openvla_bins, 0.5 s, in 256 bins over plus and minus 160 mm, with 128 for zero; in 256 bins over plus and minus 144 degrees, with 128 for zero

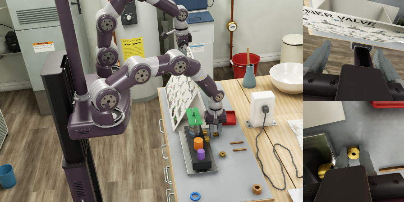R 304 153 1760, 10 84 54, 99 -11 0, 25. L 155 -220 1836, 9 84 54, 7 53 -84, 94. Base. Camera 1131, -9 -84 -54

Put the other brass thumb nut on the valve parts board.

128 128 128 128 128 128 106 128 128 128 128 128 128 255 128 128 128
